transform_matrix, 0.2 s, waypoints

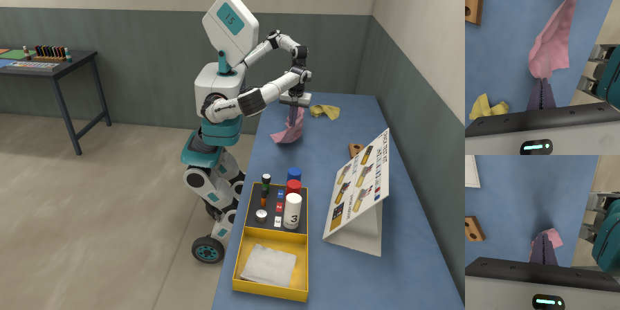R 396 -131 172, 0 22 -98, -98 20 4, 2. L 407 90 169, -1 -10 -99, -92 -40 5, 3. Base. Camera 331 -1447 888, -14 81 -57, 99 16 -1
right matrix: -0.202 -0.979 0.003 0.396 -0.956 0.198 0.216 -0.131 -0.212 0.041 -0.976 0.172; gripper: 0.002
left matrix: 0.398 -0.917 -0.011 0.407 -0.913 -0.395 -0.102 0.090 0.089 0.051 -0.995 0.169; gripper: 0.003
base: 0.000 0.000 0.000

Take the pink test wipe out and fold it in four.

right matrix: -0.184 -0.983 0.006 0.404 -0.958 0.180 0.221 -0.135 -0.219 0.035 -0.975 0.156; gripper: 0.003
left matrix: 0.397 -0.918 0.001 0.419 -0.913 -0.395 -0.103 0.094 0.095 0.040 -0.995 0.151
